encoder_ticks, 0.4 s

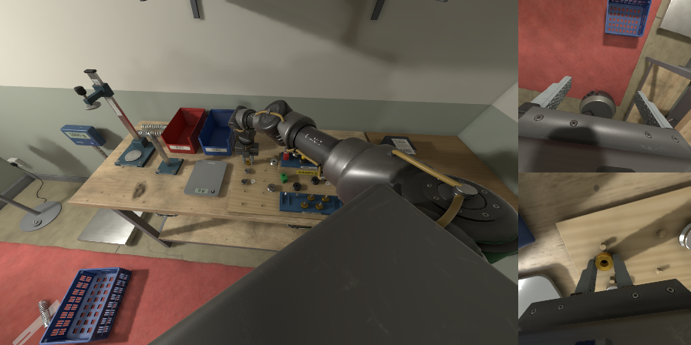R joints 78 12 -127 30 -57 26 -22, 646 -318 26, 2 0 -100, -62 -79 -1, 29. L joints -69 125 13 44 -50 48 142, 446 759 215, 1 0 -100, 79 -61 1, 110. Torso joints 903. Base. Head -32 52. Camera 89 -40 697, 54 -33 -78, -54 -84 -1
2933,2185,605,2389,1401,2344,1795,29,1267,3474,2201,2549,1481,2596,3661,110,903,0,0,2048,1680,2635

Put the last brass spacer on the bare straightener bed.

2994,2345,713,2722,1361,2159,1878,19,1273,3471,2202,2556,1478,2590,3659,110,903,0,0,2048,1680,2635
